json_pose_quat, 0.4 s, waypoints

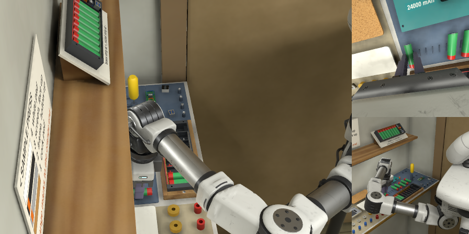R 719 -171 26, 10 -2 -99, -21 -98 0, 17. Camera 899 635 1021, -23 -69 -68, -95 32 0
{"arm": {"position": [0.719, -0.171, 0.026], "rotation": [0.005, 0.993, -0.106, 0.052], "gripper": 0.017}}

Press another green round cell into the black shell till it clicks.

{"arm": {"position": [0.709, -0.175, 0.040], "rotation": [-0.002, 0.965, -0.256, 0.052], "gripper": 0.009}}
